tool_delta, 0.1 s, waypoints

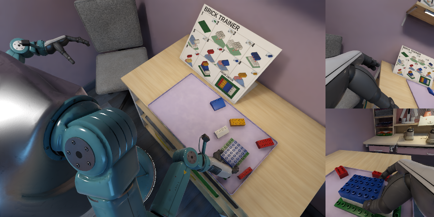R 228 703 129, 54 71 45, 65 -1 -76, 39, tips 21 10 124, 17 82 126, 6 45 63. L -411 528 585, 85 41 -33, -39 8 -92, 96, tips 15 12 123, 21 -106 124, 4 -106 125. Base. Camera 748, -5 88 47, 100 5 0

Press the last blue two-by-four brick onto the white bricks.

R487499507500498501484t497532494i501468492m500499500 L500499501500500500500 B500500500
